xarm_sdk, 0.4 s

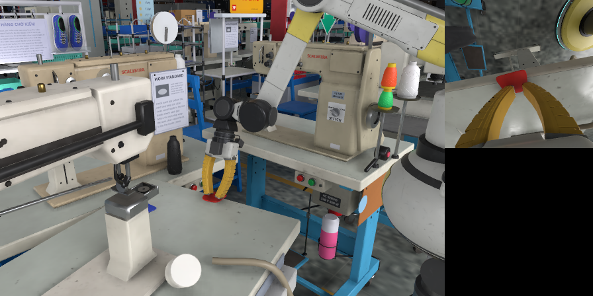R 581 200 804, -9 33 -94, -96 -26 0, 18. Camera -91 836 1308, 66 -66 -36, -71 -71 0
arm.set_servo_cartesian([581.4, 200.5, 804.0, -179.8, 20.0, -74.7])
arm.set_gripper_position(135)

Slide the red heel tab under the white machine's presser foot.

arm.set_servo_cartesian([584.4, 189.3, 808.2, -180.0, 31.5, -74.9])
arm.set_gripper_position(663)
